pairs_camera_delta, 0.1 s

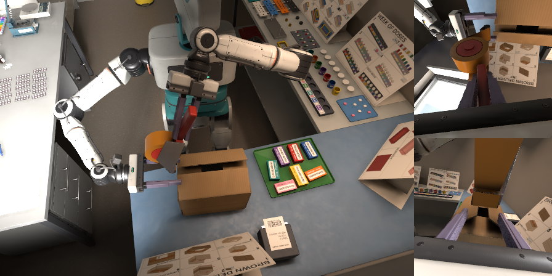R -105 117 930, 99 -3 16, 11 83 -54, 76. L -74 -9 733, -25 92 30, 91 12 39, 22. Base. Camera 1086, -1 -54 -84

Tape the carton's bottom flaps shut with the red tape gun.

R: position x=+0 y=+14 z=+22 rotation rx=+0.1 ry=-0.4 rz=+0.3 grip=-1 | L: position x=-18 y=+18 z=+24 rotation rx=+0.8 ry=+2.0 rz=-1.3 grip=-22
